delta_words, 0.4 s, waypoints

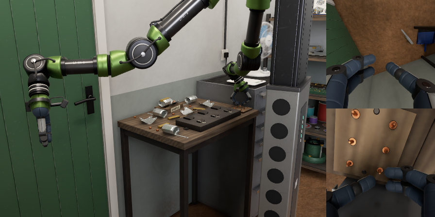R 473 537 1899, 0 100 0, -91 0 41, 13, tips 0 -16 129, 12 14 131, -12 14 131. L -392 374 952, 0 100 0, 30 0 -95, 17, tips 0 17 146, 12 -17 147, -12 -17 147. Base. Camera 558, -1 28 96, 100 2 0

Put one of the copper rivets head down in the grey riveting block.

R right 1 down 12 open 1t500500500i500500500m500500500 L right 0 open 1t500500500i500499500m500499500
